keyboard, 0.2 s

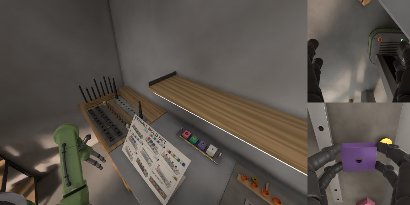R 568 676 -76, 0 100 0, -72 0 -70, 53, tips 18 -35 147, 18 34 146, -18 34 146, -18 -35 146. L -353 614 278, 0 100 0, 100 0 -7, 126, tips 18 74 147, 18 -74 147, -18 -74 147, -18 74 147. Base. Camera 751, 0 59 81, 100 0 0

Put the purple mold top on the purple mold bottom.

R> a2 w21 x15 index 0 2 1 middle 0 1 0 ring 0 -1 0
